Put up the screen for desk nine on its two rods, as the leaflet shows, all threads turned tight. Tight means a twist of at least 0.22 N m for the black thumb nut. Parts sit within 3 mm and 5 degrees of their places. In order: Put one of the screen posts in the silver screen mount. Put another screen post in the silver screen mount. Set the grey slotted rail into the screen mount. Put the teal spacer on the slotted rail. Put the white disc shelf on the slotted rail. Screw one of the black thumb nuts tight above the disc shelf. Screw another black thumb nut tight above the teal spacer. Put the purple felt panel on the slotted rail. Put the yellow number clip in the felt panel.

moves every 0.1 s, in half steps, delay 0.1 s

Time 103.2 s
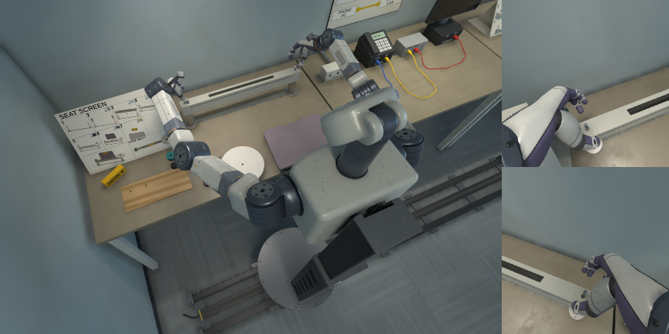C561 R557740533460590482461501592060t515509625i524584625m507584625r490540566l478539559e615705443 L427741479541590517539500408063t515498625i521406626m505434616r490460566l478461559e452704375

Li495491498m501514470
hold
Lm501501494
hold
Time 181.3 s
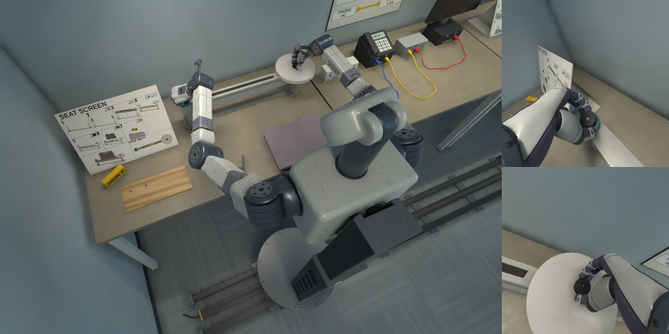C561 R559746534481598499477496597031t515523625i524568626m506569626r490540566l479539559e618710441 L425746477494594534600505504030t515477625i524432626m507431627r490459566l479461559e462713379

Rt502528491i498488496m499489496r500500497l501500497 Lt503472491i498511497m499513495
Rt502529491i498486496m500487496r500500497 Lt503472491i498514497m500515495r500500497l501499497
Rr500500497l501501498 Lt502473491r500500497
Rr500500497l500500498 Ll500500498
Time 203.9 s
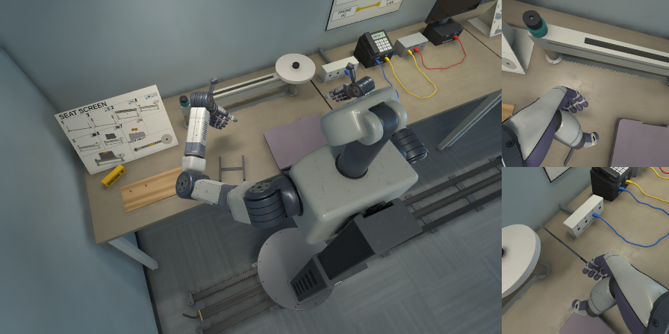C561 R600761495429569513557546569058t515511624i521583626m504583625r488584622l472586610e661735400 L482750448577564501558432456056t515488625i521417626m504417625r488416621l472415609e453726357

R492524461449496505500 L598548486472458487500
R478524459447494501500 L598554490472456489500
R475520463451494499500 L590554494474458493500
R477516467454494498500 L585550497477462493500
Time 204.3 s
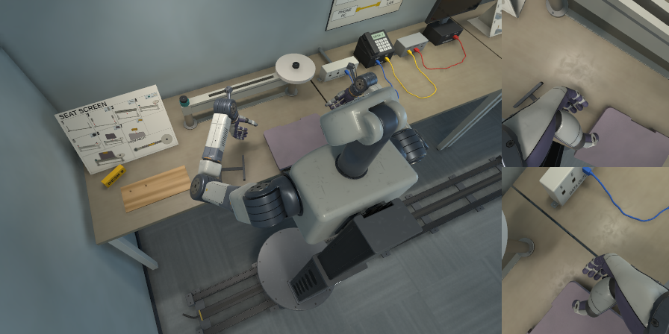C561 R599767485425564485552571548058t515511624i521583626m504583625r488584622l472586610e659733406 L504760445580558514559420490057t515489625i521417626m504417625r488416621l472415609e463735358

R482514473463496498500 L568540498482468495500
R485512478473498500500 L550532498488476497500
R491506486484498499500 L528518498492486497500
L511506499
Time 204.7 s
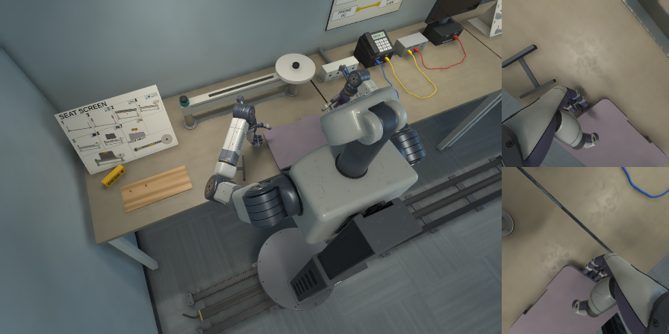C561 R595770478426558466551581527058t515511624i521583626m504583625r488584622l472586610e653733412 L519769445578557525555418515057t515489625i521417626m504417625r488416621l472415609e474741360

hold
L500500500
hold
R500506500 L500506500
R500516500 L500514500e496498500
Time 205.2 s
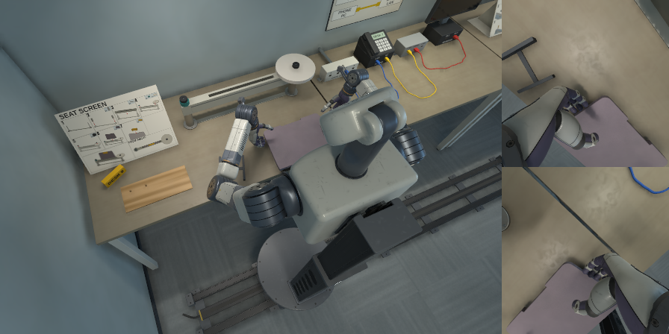C561 R594770477427557464551582526058t515511624i521583626m504583625r488584622l472586610e652733413 L520770445578557526554418518057t515489625i521417626m504417625r488416621l472415609e476742360

R500530500 L503528501
R498542501 L504542505
R497546499 L506546504
R497540499500498500500 L506540504
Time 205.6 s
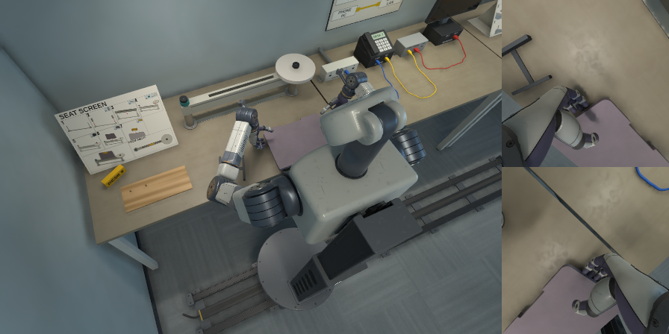C561 R594776477427557464551582526058t515511624i521583626m504583625r488584622l472586610e651734412 L521776446578557526554418518057t515489625i521417626m504417625r488416621l472415609e476742359

R494528496 L508528503
R488516493 L513516505
R482508491 L519508506
R479504488 L521502507
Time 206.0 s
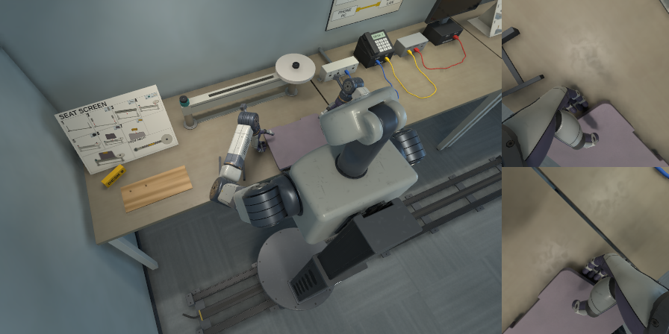C561 R593782476427557463551582526057t515511624i521583626m504583625r488584622l472586610e649736411 L523782447578557526554418518057t515489625i521417626m504417625r488416621l472415609e478744359

R480502490 L521502507m500499500
R483502493 L516502506
R488502494m500502501 L511502504m500498500
hold
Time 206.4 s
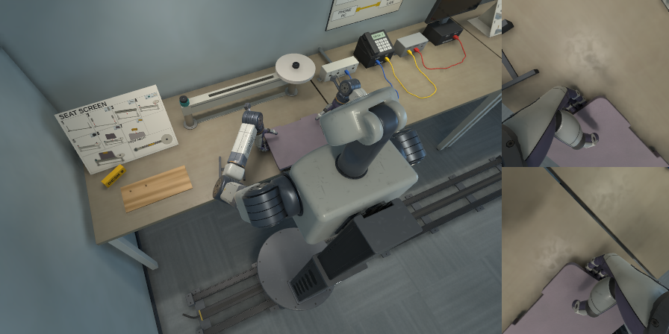C561 R589783475427558463551582526057t515511624i521584626m504582625r488584622l472586610e648737411 L527783448578558526555418518057t515489625i521417626m504418625r488416621l472415609e481744361

hold
Rt500505500i500501500m500495500l500501500 Lt500496500m500504501r500505500l500506500
hold
Rm500495500 Lm500505500r499500500l500501500
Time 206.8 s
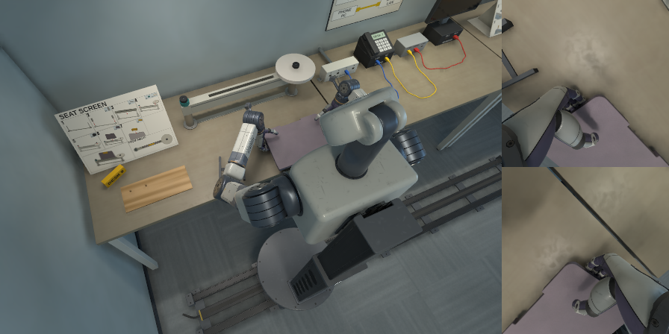C561 R588783474427558463551582526055t515513624i521585626m504581626r488584622l472587609e648737410 L527783448577558526555418518054t515488625i521416626m504420626r488417621l472417609e481744361

Rt500504500m500500499 L503498501t500496500m500506500r500498500
Rt500504500 Lm500501500
Lt500496500
Rt500503500 Lt500496500m500501499
Rt500503500 Lt500496500
Rt500503500 Lt500495500
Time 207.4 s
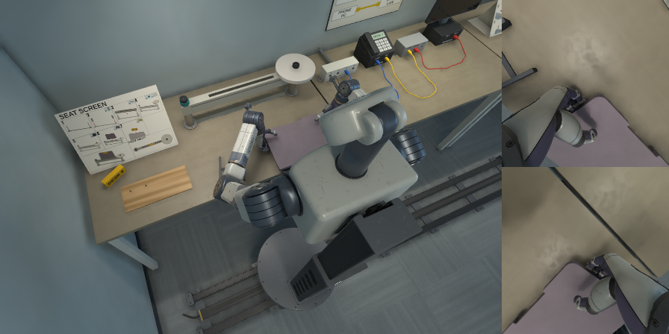C561 R588783474427557463551582526048t515519624i521585626m504580625r488584622l472588609e648737410 L527783448578557526554418518047t516481625i521416626m504421626r488417621l472416609e481744361

Rt500503500 Lm500501500
Rt500503500 Lt499496500
Rt500503500 Lt499495500
Rt499503500
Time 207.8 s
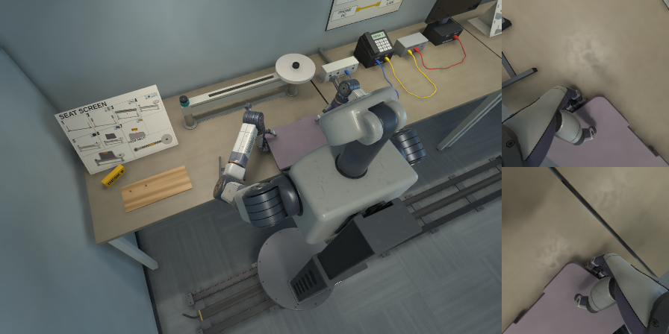C561 R588783474427557463551582526045t516523625i521585626m504580625r488584622l472588609e648737410 L527783448578557526554418518043t515476625i521416626m504420626r488416621l472416609e481744361

Lt500495500
Rt500503500 Lt500495499
Rt500503500 Lt500495499
Rt500503500
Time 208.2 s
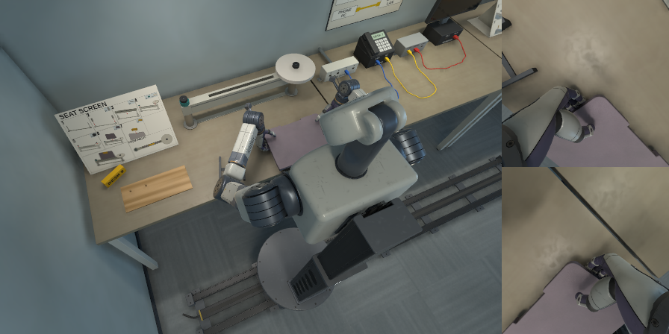C561 R588783474427557463551582526041t515527624i521585626m504580625r488584622l472588609e648737410 L527783448578557526554418518036t515469624i521416626m504420626r488416621l472416609e481744361

Rt500503500
Rt500503500 Lt500499500
Rt500503500
Rt500503500
Lt500503500
Rt500502500 Lt501496498i500505500m500504499r500501500l500502500
Rt500502500 Lt502485495i500510499m500507498r500502500
Rt500500499i500499500l501500500 Lt503475490i500515498m500509497r500504500l500503500
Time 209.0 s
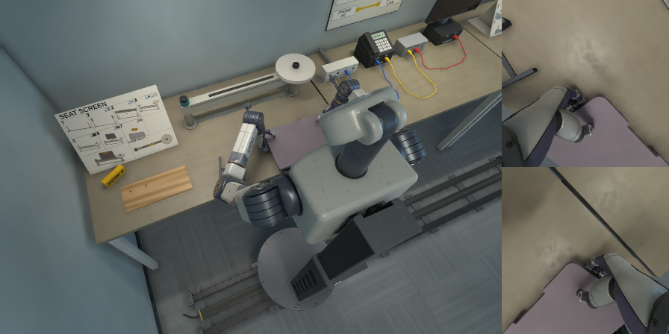C561 R588783474427557463551582526035t515532624i521585626m504580625r488584622l472588609e648737410 L527783448578557526554418518034t515468624i521417626m504421626r488417621l472416609e481744361

Rt501509497i500493500m500497500r500498500 Lm500508498r500504500l500503500
Rt502519492i499488499m500494499r500497500l500499500 Lt501486494i499511498m500508498r500504500l500503500
Rt502524490i499485499m500492499r500496499 Lt501488495r500504500l500504501
Rt502516492i500489499r500496499l500499500 Lm500508498r500504500
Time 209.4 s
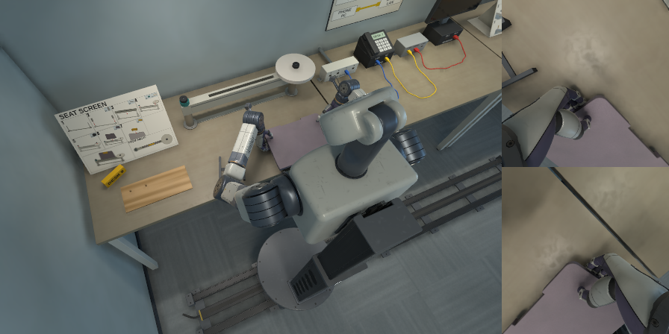C561 R588783474427557463551582526023t516541621i521580625m504578625r488582622l473588609e648737410 L527783448578557526554418518014t516454619i521425625m504425625r488421622l472419609e481744361

Rt501513494i500488498m500492498r500496500l500498500 Lt502486494i500511498m500509498
Ri500488498 Lr500504499l501502500
R497500499r500497500 L503498501l501501500
R496500497t502514494m500492499r500496500l500498500
R495498498
L505498502
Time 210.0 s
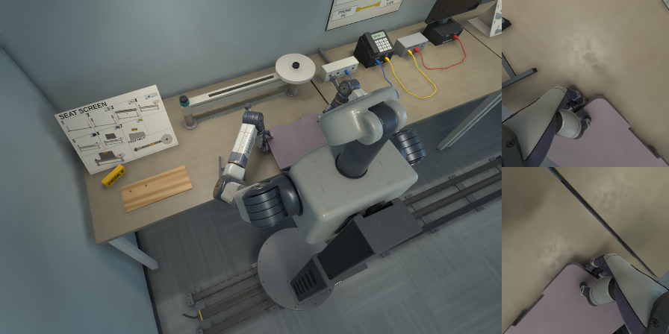C561 R588783474427557463551582526015t516546620i521576625m504575625r488578622l473586609e648737410 L527783448578557526554418518013t516454620i521426625m504426625r487423621l472419609e481744361

R494498496t502515493i500488498r500496499l500498500 L507496501
R494498496
hold
Rm500491498l500496501
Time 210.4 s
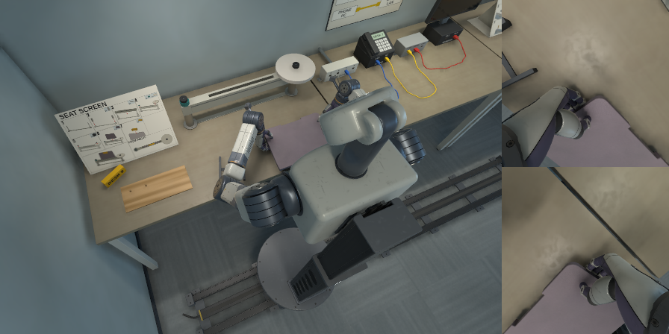C561 R588782474427557463551582526014t516546620i521576625m504575625r488578622l472586609e648737410 L527782448578557526554418518013t516454620i521426625m504426625r487422621l472418609e481744361

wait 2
R494496496 L507494501
R494490496l500498500 L507488501
R494478496 L506478504
R493468499 L504468505e494488514
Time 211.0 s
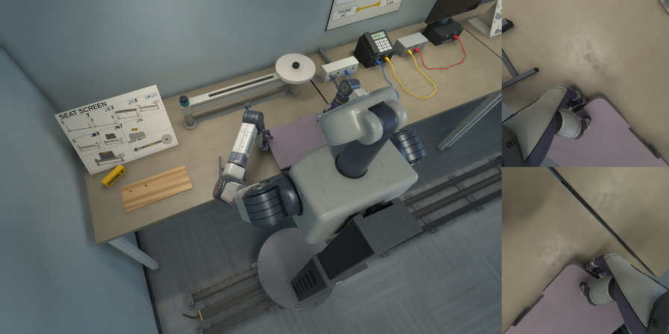C561 R588781474426557463551582526014t516546620i521576625m504575625r488578622l472585609e648737410 L527781448578557526554418518013t516454620i521426625m504426625r487422621l472418609e481744361

R488456503503500501500 L500454509501500502500e476476518
R480446510505500502500l500496501 L491446513506500504500e468472522
R465436519511500504500 L478436524512500506500e472472520
R454430529516500506500 L467430534514500506500e476472520
